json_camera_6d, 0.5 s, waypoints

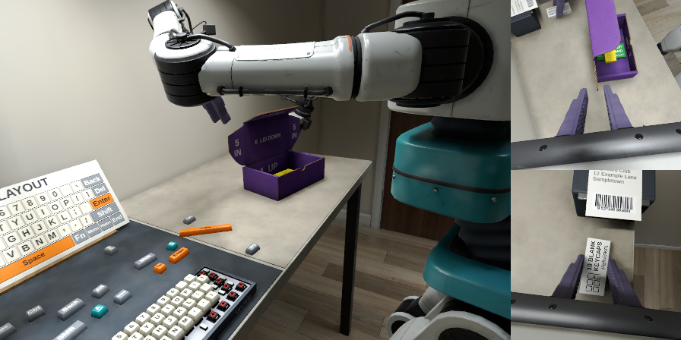R 116 -74 1233, -30 79 54, 58 -30 76, 43. L -92 -138 828, 38 72 58, 70 18 -69, 30. Base. Camera 367, -4 -94 -33
{"right": {"position": [0.116, -0.074, 1.233], "rotation": [-0.760, -0.540, 0.362, 0.575, -0.298, 0.762], "gripper": 0.043}, "left": {"position": [-0.092, -0.138, 0.828], "rotation": [0.602, -0.671, 0.433, 0.700, 0.183, -0.690], "gripper": 0.030}, "base": [0.000, 0.000, 0.000]}

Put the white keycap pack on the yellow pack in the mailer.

{"right": {"position": [0.125, -0.146, 1.196], "rotation": [-0.759, -0.542, 0.361, 0.575, -0.298, 0.762], "gripper": 0.040}, "left": {"position": [-0.093, -0.138, 0.830], "rotation": [0.619, -0.660, 0.426, 0.690, 0.198, -0.697], "gripper": 0.030}, "base": [0.000, 0.000, 0.000]}
